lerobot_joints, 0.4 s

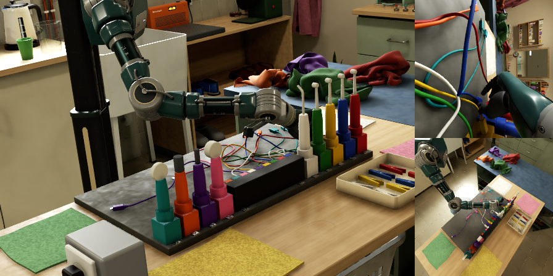R joints 28 35 -22 68 84 -52 -112, 651 -247 37, 64 -2 -77, 6 100 3, 9, tips 14 30 124, 15 65 125, 6 43 74, -10 40 66, -21 39 59. Torso joints 783. Base. Camera 688 -1991 710, -18 92 -34, 98 16 -8
{"j1.pos": 28.3, "j2.pos": 35.0, "j3.pos": -21.8, "j4.pos": 67.6, "j5.pos": 84.2, "j6.pos": -52.4, "j7.pos": -112.4, "grip.pos": 9, "thumb_x.pos": 13.7, "thumb_y.pos": 30.0, "thumb_z.pos": 124.3, "index_x.pos": 15.3, "index_y.pos": 65.0, "index_z.pos": 125.3, "middle_x.pos": 6.5, "middle_y.pos": 43.2, "middle_z.pos": 74.3, "ring_x.pos": -9.6, "ring_y.pos": 40.1, "ring_z.pos": 66.4, "little_x.pos": -21.4, "little_y.pos": 39.2, "little_z.pos": 59.4, "t1.pos": 783.4, "forward.pos": 0.0, "left.pos": 0.0, "turn_left.pos": 0.0}

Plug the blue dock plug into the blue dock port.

{"j1.pos": 28.6, "j2.pos": 34.1, "j3.pos": -21.7, "j4.pos": 65.3, "j5.pos": 84.7, "j6.pos": -52.3, "j7.pos": -114.3, "grip.pos": 12, "thumb_x.pos": 16.2, "thumb_y.pos": 27.6, "thumb_z.pos": 124.1, "index_x.pos": 15.2, "index_y.pos": 64.7, "index_z.pos": 125.3, "middle_x.pos": 6.4, "middle_y.pos": 43.2, "middle_z.pos": 74.8, "ring_x.pos": -9.6, "ring_y.pos": 40.1, "ring_z.pos": 66.6, "little_x.pos": -21.2, "little_y.pos": 39.3, "little_z.pos": 59.2, "t1.pos": 783.1, "forward.pos": 0.1, "left.pos": -0.1, "turn_left.pos": 0.0}
